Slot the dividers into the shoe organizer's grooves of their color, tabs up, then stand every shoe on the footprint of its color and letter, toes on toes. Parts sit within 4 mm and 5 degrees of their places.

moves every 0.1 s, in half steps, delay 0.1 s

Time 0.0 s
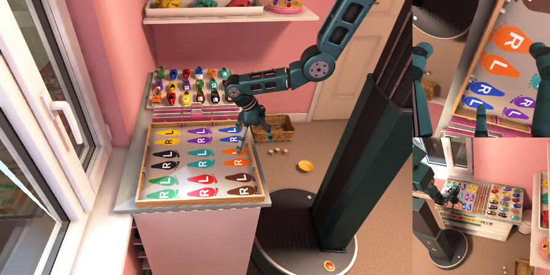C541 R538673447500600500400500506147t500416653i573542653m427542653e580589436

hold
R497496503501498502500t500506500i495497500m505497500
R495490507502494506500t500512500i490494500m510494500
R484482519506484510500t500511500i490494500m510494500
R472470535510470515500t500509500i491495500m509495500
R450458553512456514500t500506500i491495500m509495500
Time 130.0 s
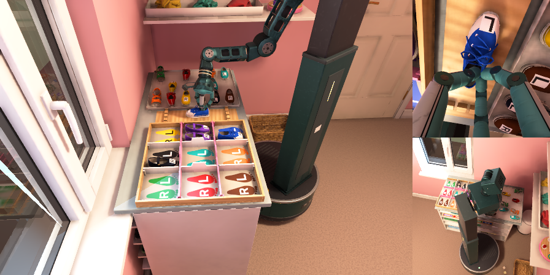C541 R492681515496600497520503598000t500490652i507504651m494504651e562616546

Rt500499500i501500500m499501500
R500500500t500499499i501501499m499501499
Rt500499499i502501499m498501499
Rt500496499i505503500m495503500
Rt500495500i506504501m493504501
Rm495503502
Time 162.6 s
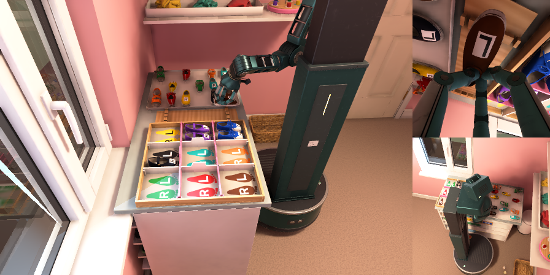C541 R513669509466594505488501401000t500490652i507504650m494504651e587618523

Ri472481473m528480473
Ri472481473m528480473 B495500499
Ri473480474m528480473 B487500498
Ri473480474m528480473 B476500495
Ri473480474m528480473 B467500492
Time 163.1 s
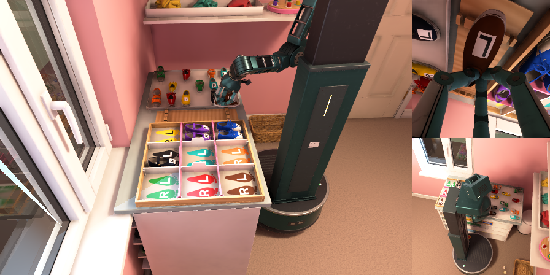C541 R514669507466594505488501401000t500490652i507504650m494504651e588618521

Ri473480474m528480473 B458501489
Ri473480474m528480473 B450501488
Ri473480474m528480473 B443501488
Ri473480474m527480473 B438501489
Ri473480474m527480474 B433501488
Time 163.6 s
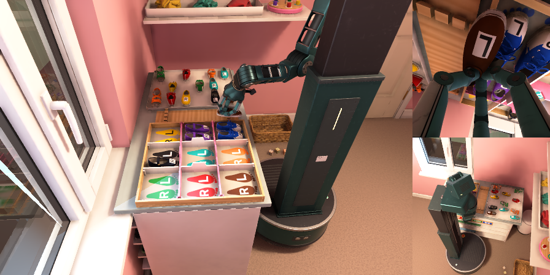C541 R516669485466594506485501401000t500490652i507504650m494504651e590618499

R500500497i473480474m527480474 B430501488
Ri473480474m527480474 B428501488
Ri473480474m527480474 B428501488
Ri473480474m527480474 B428501488
Ri473480475m527480474 B431501488
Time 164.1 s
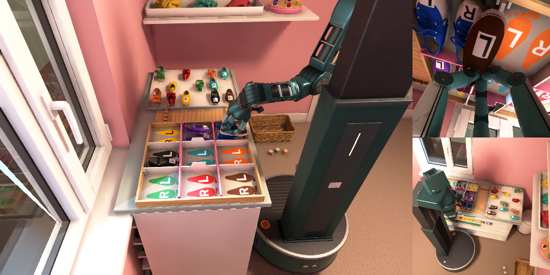C541 R519669449466594508480501402000t500490652i507504650m494504651e593618457

Ri473480475m527479474 B434501489
Ri474480475m527479474 B439501490
Ri474480475m527479474 B446501492
Ri474480474m527479474 B454501493
Ri474480474m527479474 B462501495
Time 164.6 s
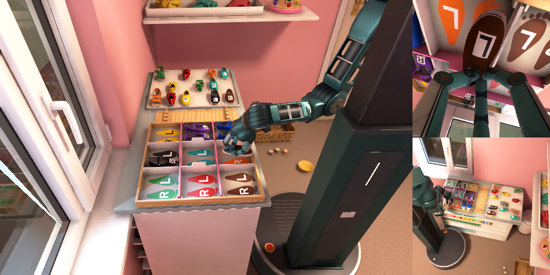C541 R519669424466594509477501403000t500491652i507504650m494504651e594618432

Rt500529478i474480474m526479474 B471501497
Ri474480475m526479474 B480500499
Ri474480475m526479474 B490500500
Ri474480475m526479475
Ri474480475m526479475
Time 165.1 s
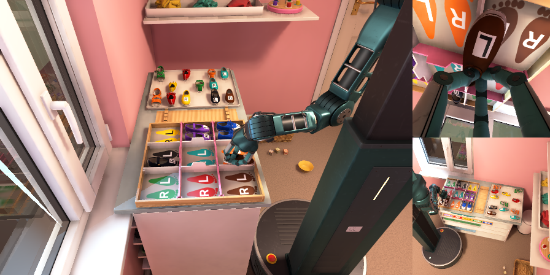C541 R519669414466594510476501403000t500491651i507504650m494504651e594618419

Ri474480475m526479475
Ri474480476m526479475
Ri474480476m526479475
Ri475479476m526479475
Ri475479476m526479475
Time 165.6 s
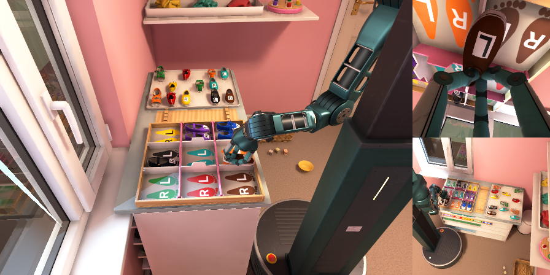C541 R519669414466594509476501403000t500491651i507504650m494504651e594618419

Ri475479476m526479475
Ri475479476m526479475
Ri475479476m526479475
R500498494i475479476m525479475
R500496482500496500500i475479476m525479475
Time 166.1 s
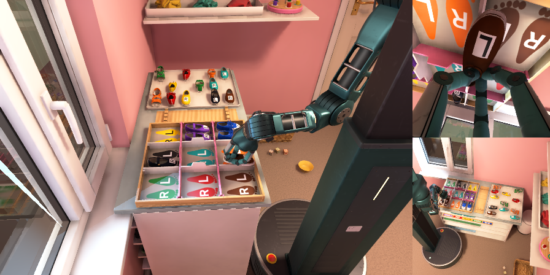C541 R519669414466594509476501403000t500491651i507504650m494504651e594618419

R497496469500494500500i475479475m525479475
R497500463500492500500i475479475m525479475
R497504466499494498500i475479476m525479475
Ri475479476m525479475
Rt500530478i475479476m525479475
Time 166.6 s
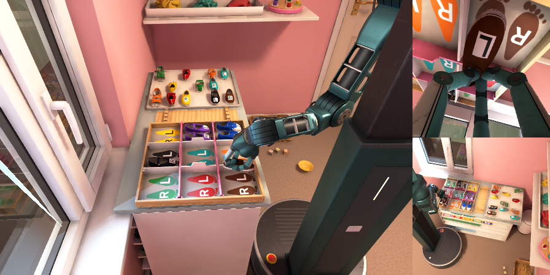C541 R519669407466594507480501402000t500491651i507504650m494504651e593617416

Ri475479476m525479475
Ri476479476m525479475
R500506500i476479476m525479475
R500524500i476479476m525479475
R498542501i476479476m525478476
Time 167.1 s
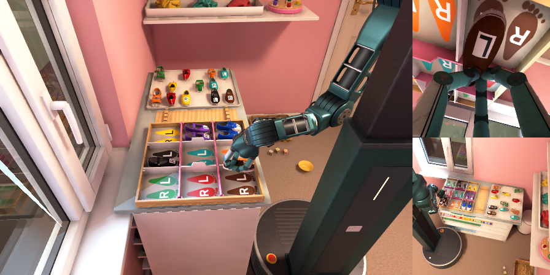C541 R519670407467594507480501402000t500491651i507504650m494504651e593617416

R500548503i476479476m525478476
R498544501i476479476m524478476
R500538500i476479476m524478476
R500528500i476479477m524478476
R500520500i476479477m524478476
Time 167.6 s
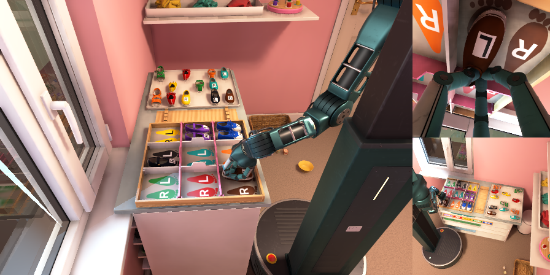C541 R518681407467594507480501402000t500491651i507504650m494504651e592617416

R500512500i476479477m524478476
R500508500i476479477m524478476
Rt500521487i483487486m518486486
Rt500505497i496496497m504496497
R502500499t500499500i501500500m499500500
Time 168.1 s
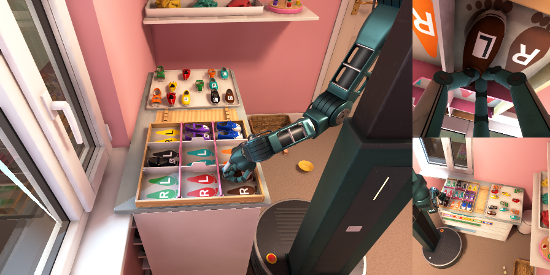C541 R518684407467594507480501402000t500490651i507504651m494504651e591616415

Rt500499500
Rt500499500i501501500m499501500
Rt500499499i502501499m498501499
Rt500498499i503502499m497502499
Rt500498499i503502500
hold
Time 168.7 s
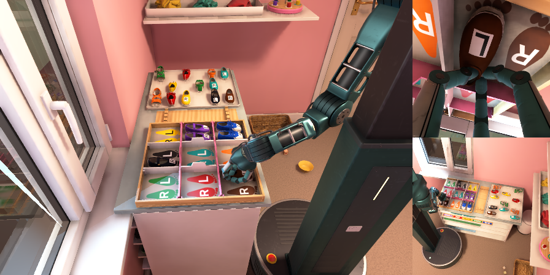C541 R518684407467594507480501402008t500486651i510506650m490506650e591616415

Rt500499500i502501501m497501501
Rt500499501i502501502m497502502
R499498498t500499501i502501501
Rt500499501i502501501m498501501
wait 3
R500496500
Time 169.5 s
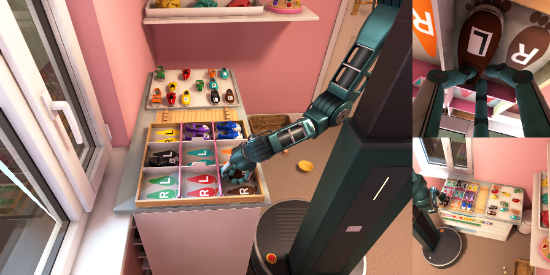C541 R518684407467594507480501402016t500483652i514508652m486508652e591616415

R500490500
R500478500
R500466500
R502456499
R502452499
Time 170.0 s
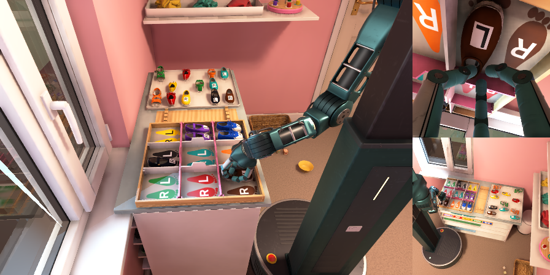C541 R518679406466594507480501402016t500483652i514508652m486508652e592617416

R500466500
hold
R500498500
hold
hold
B506500501
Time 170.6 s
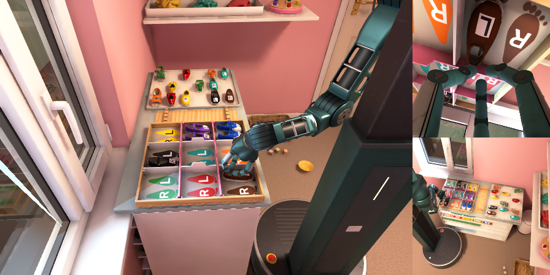C541 R519673406467594507480501402016t500483652i514508652m486508652e593617416

B515500502
R500500503 B527500504
B538500506
B549500507
B556500508
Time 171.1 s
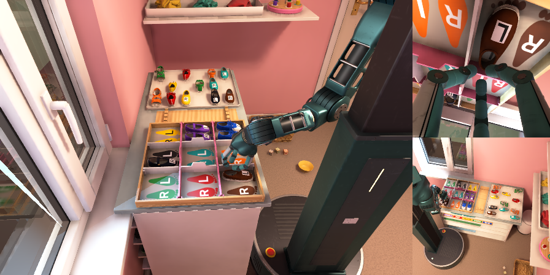C541 R518673415467594507481501402016t500483652i514508652m486508652e592617425

B562501509
B567501510
B569501509
B570501508
B568501509
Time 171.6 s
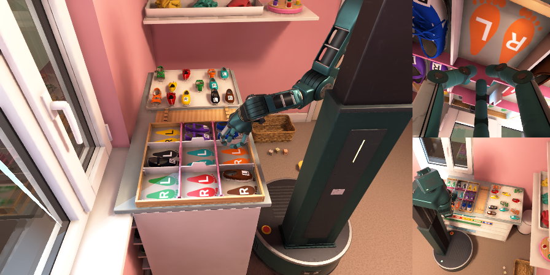C541 R518673444466594506484501401016t500483652i514508652m486508652e592617457

B565501509
B560500508
B553500507
B544500506
B533500506
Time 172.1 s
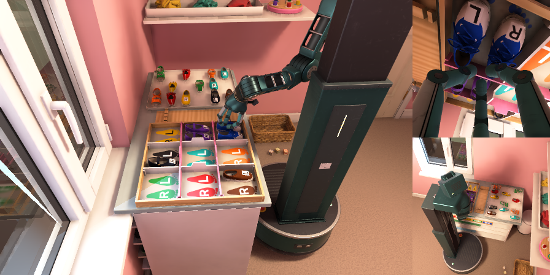C541 R517673474466594505487500401016t500483652i514508652m486508652e590617489

B523500503
B511500502
B503500504
B501500511
B503500521
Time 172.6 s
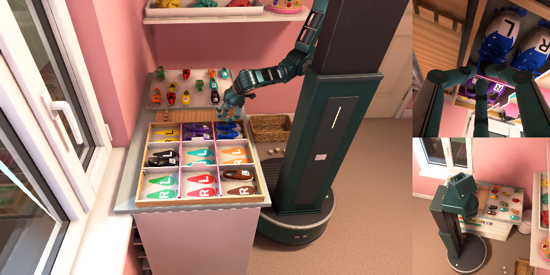C541 R516673483466594504489500401016t500483652i514508652m486508652e589617499

B505500532
R500500503 B506500542
B508500551
B509501559
R500500497502498499500 B510501566
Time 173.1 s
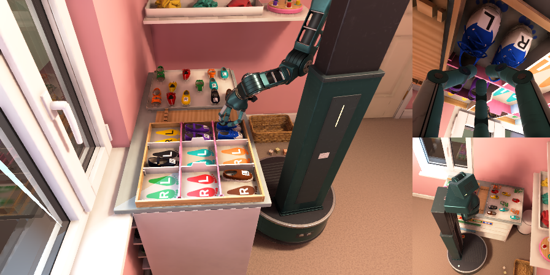C541 R518673473466594500501500400016t500483652i514508652m486508652e589617498

B511501573
B512501577
B512501580
B513501582
B513501584
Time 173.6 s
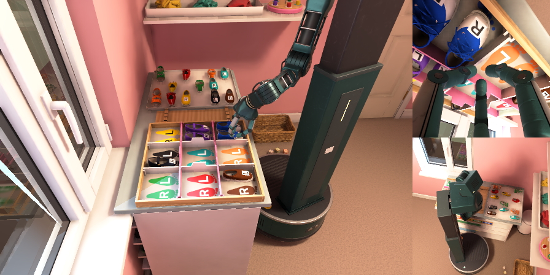C541 R526673454467594492528501404016t500483652i514508652m486508652e588617496

R502500499 B513501585
B512501583
B512501581
B512501576
B511501570
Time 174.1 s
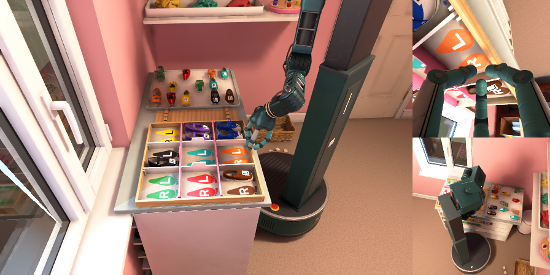C541 R542673435471594482555501417016t500483652i514508652m486508652e588617493

R498500501 B510501564
B508501557
B507501549
B506501539
R500500500 B505501529
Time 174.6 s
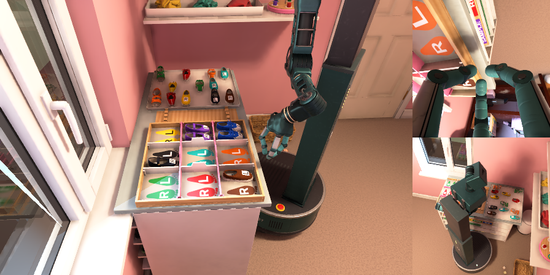C541 R556673425476594476572501431016t500483652i514508652m486508652e588617492

B503500519
R498500501 B501500509
hold
hold
R488498502500504500500t500501500i499500500m501499500
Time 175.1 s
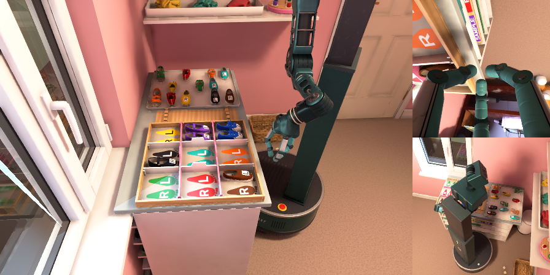C541 R560673422478594475577501436016t500483652i514508652m486508652e588617492

R472494508500508500500t500503498i496498498m504498498
R446492514499518498500t500501500i499500500m501499500
R423492524499526498500t500504499i495497498m505497498
R398492534499534498500t500508497i490494495m510494495
R383492547499540498500t500499501i501501501m498501501
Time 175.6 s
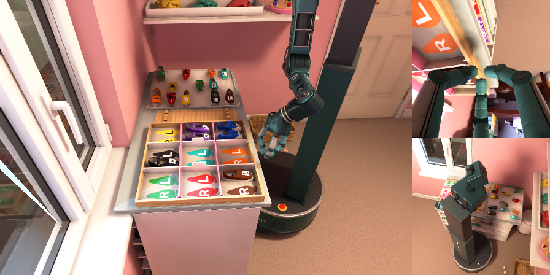C541 R550671425475594477569500427011t500486652i512507651m488507651e584616491

R379494558497542500500
R381494567497542500500
R385496574497542500500
R390496581497542500500
R398498590497542500500
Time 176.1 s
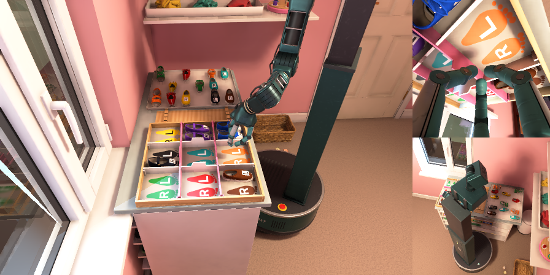C541 R519670441470594485538497407013t500485653i512507652m487508652e573615492

R403496596498542501500
R410496601498542501500
R416498605498542501500
R424500615498542501500
R432498618498542501500
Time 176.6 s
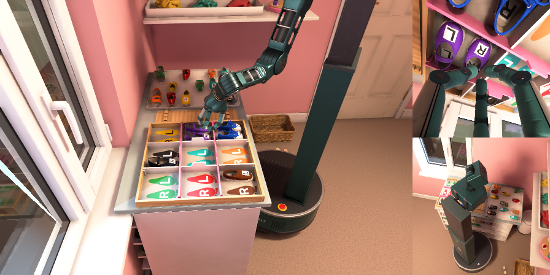C541 R494669466467594494501495400013t500485653i513507652m487508652e561614497

R441498622498542501500
R446498625498542501500
R456500630498540501500
R463500632498540501500
R472500634498540501500
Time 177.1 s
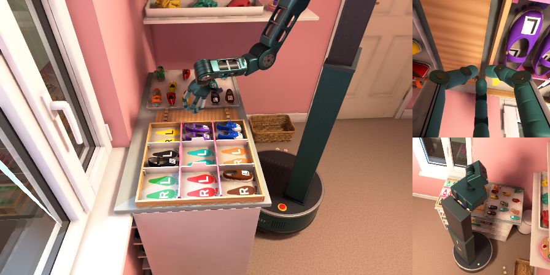C541 R479669498466594505465492407013t500485653i513507652m487508652e552613506

R479498633498540501500
R489500635500540503500
R498500636500540503500
R509500637500540503500
R515500635500540503500
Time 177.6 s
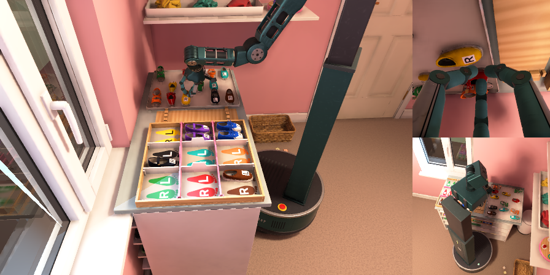C541 R474669534468594515434490425013t500485653i513507652m487508652e546612519

R523502635500540503500
R529502633500540503500
R539502629498538501500
R547500626500538503500
R557502625500540503500
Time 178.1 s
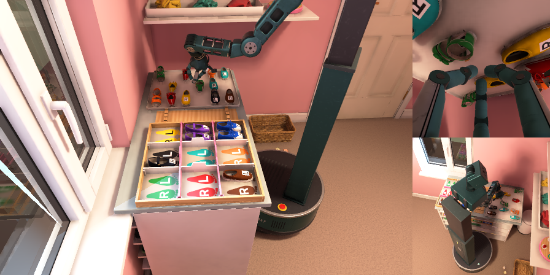C541 R481670569473593524413487453013t500485653i513507652m487508652e545610533

R563502623500540503500
R569502618500538503500
R575504612501538502500
R584504607501538502500
R587504599501536502500
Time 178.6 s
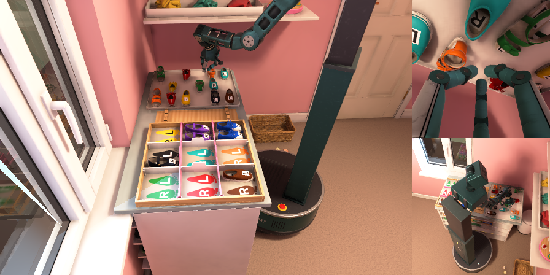C541 R497670601481593531402484486013t500485653i513507652m487508652e548609547

R581506583501532502500
R570508567501528502500
R549508545501520502500
R531506527500512500500
R515502511
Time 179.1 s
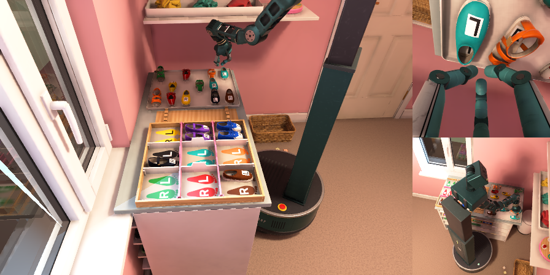C541 R517672621488593535402482512013t500485653i513507652m487508652e553607557

hold
hold
hold
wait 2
R497500500
hold
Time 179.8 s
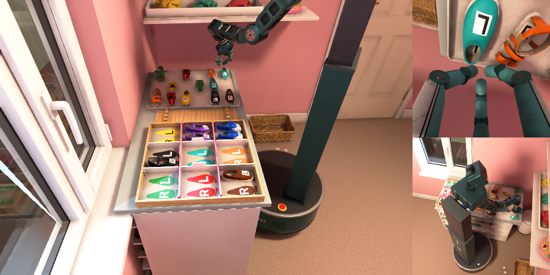C541 R518672622489593536403483514013t500485653i513507652m487508652e554607558

hold
hold
R502518499
R502536499503502500500
R502544499
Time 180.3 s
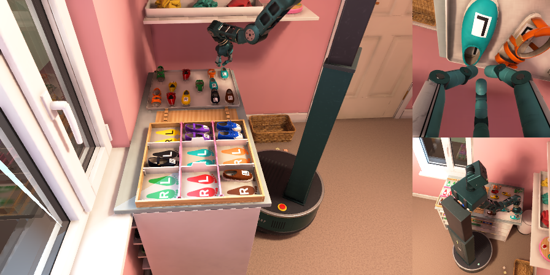C541 R518675622489593536403483514013t500485653i513507652m487508652e553607558

R500540500
R500532500
R500524500t500503500i498499500m502499500
R500514500t500505500i496498500m504498500
R500508500t500505500
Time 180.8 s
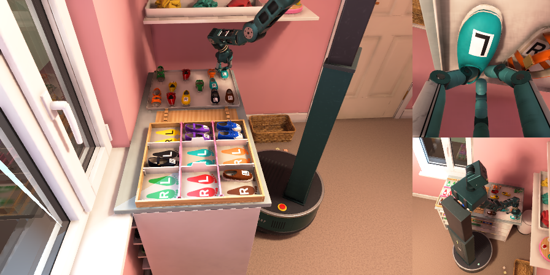C541 R518684622489592537403483515011t500487653i512507652m487507652e552605559

Rt500501500i496498500m504498500
Rt500506497i494496496m507496496
Rt500517490i480489486m520488486
Rt500527482i470482473m531482473
R500496500t500529480i468482471m532481471
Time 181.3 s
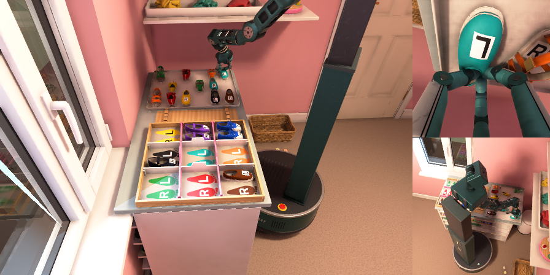C541 R518684622489592537403483515002t500490652i507504651m492505651e551605560

R500486500i470483473m530482473
R500472500i471483474
R500458500m529483474
R500444500
R502440499
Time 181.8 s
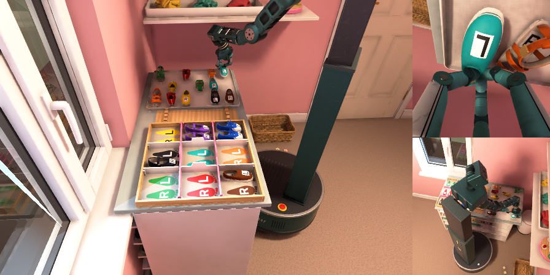C541 R518677622489592537403482515000t500490652i506503650m494504650e553606558

R500448500
R502466499
R500482500i472482474m528482474
Ri472482474m528482474
Ri472482474m528482474
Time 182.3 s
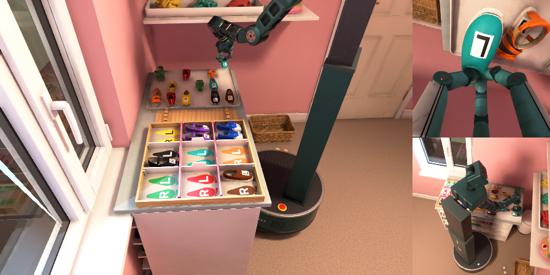C541 R519668622489592537403482515000t500490652i506503650m494504650e554608557

Ri472482474m528482474
Rt500529480i473482475m528482475
Ri473482475m527482475 B491500500
Ri473482475m527482475 B476500500
Ri473481475m527482475 B460500501
Ri473481475m527481475 B449500501
Ri473481475m527481475 B443500501
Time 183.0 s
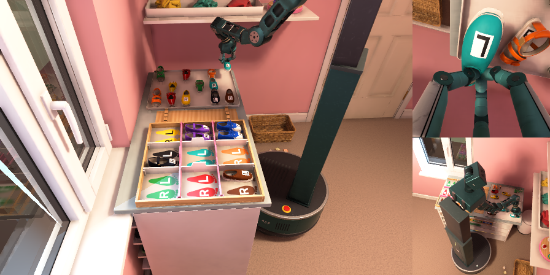C541 R525669619490592537403483515000t500490652i506503650m494504650e562608553

Ri473481475m527481475 B444500500
Ri473481475m527481475 B452500500
Ri473481475m527481475 B466500500
Rt500529479i474481475m527481474 B483500500
Ri474481475m527481474 B496500503
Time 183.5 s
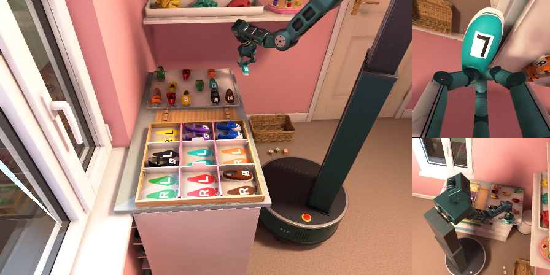C541 R549667605489592537403482515000t500490652i506503650m494504650e584608540

Ri474480475m526481475 B502500508
Ri474480475m526481475 B504500516
Ri474480475m526481475 B504500523
Ri474480475m526480475 B505500531
R500498497i474480475m526480475 B505500538
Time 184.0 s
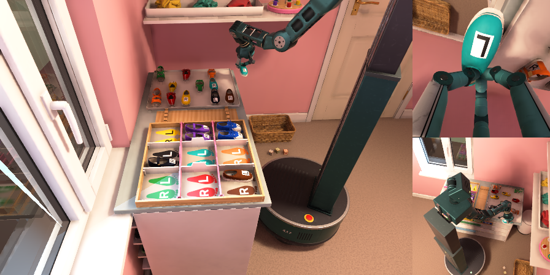C541 R544668602487592536402483511000t500490651i506503650m494504650e582608538

Ri474480475m526480475 B507500546
Ri474480476m526480475 B508500552
R497500500i475480476m526480475 B509500558
R499500498i475480476m526480475 B510501563
Ri475480476m526480476 B511501569
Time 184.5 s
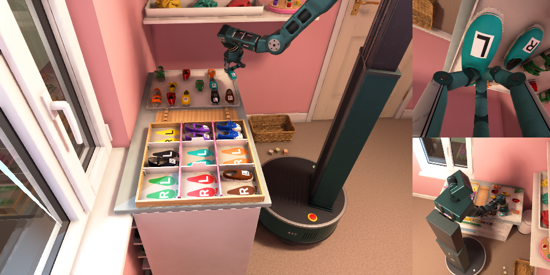C541 R524668586482592534402483494000t500490651i506503650m494504650e573608530

R500500497i475480476m525480476 B511501573
Ri475480476m525480476 B512501577
Ri475480476m525480476 B513501580
Ri475480476m525480476 B513501583
Ri475480477m525480476 B513501585
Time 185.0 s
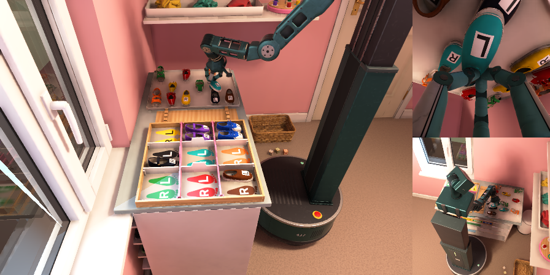C541 R498668555473592528407482468000t500490651i506503650m494504650e560608513

Ri475480476m525480476 B514501588
Rt500530478i475480476m525480476 B514501588
Ri476480476m525480476 B513501588
Ri476480476m525480476 B513501588
Ri476479476m525480476 B514501587
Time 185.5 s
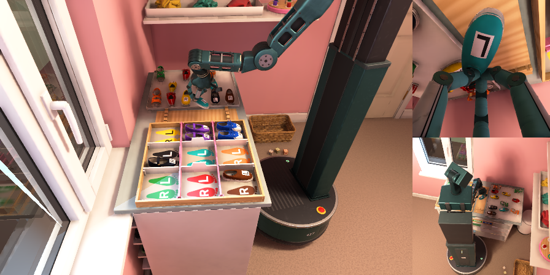C541 R480668511466592518421483441000t500490651i506503650m494504650e552608492

Ri476479476m525480476 B514501584
Ri476479477m524480476 B513501582
Ri476479477m524480476 B512501578
Ri476479477m524480477 B511501575
Ri476479477m524480477 B511501570
